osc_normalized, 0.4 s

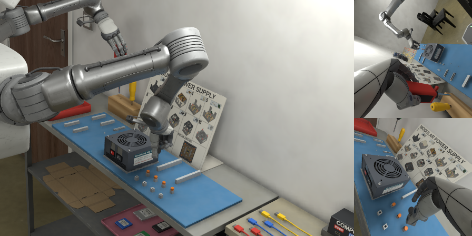R 567 -173 119, 0 0 -100, 88 48 0, 6, tips 17 35 122, 18 67 124, 7 47 81, -11 44 71. L 751 331 324, 42 -21 -88, 30 95 -8, 36, tips 14 -22 134, 25 -74 135, 7 -74 135, -11 -73 131. Base. Camera -435 -1270 922, 64 65 -41, 74 -67 9

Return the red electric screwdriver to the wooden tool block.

[0.000, 0.000, 0.000, 0.000, 0.000, 0.000, 0.88, 0.000, 0.000, 0.000, 0.000, 0.000, 0.000, 0.000, 0.000, 0.000, 0.000, 0.000, 0.000, 0.323, 0.327, -0.014, -0.001, -0.003, 0.107, 0.59, 0.000, 0.000, 0.000, 0.000, 0.000, 0.000, 0.000, 0.000, 0.000, 0.000, 0.000, 0.000, 0.000, 0.000, 0.000]
